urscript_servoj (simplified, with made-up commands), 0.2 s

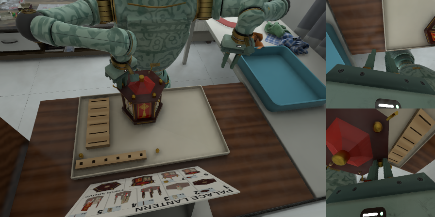R joints 119 43 -96 115 -114 121 -9, 437 -190 193, -14 -10 -99, 63 -78 -1, 15. L joints 126 58 -92 119 151 -123 84, 438 255 248, 0 0 -100, -35 -94 -1, 27. Torso joints 215. Base. Camera 954 -164 721, -57 17 -80, 20 98 7
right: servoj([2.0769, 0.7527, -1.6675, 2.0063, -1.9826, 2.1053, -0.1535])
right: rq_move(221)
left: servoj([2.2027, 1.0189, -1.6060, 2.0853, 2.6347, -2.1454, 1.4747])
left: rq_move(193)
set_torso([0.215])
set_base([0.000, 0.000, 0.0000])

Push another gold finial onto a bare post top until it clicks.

right: servoj([2.0761, 0.7458, -1.6736, 2.0045, -1.9873, 2.1081, -0.1513])
right: rq_move(193)
left: servoj([2.2008, 1.0189, -1.6060, 2.0851, 2.6331, -2.1446, 1.4738])
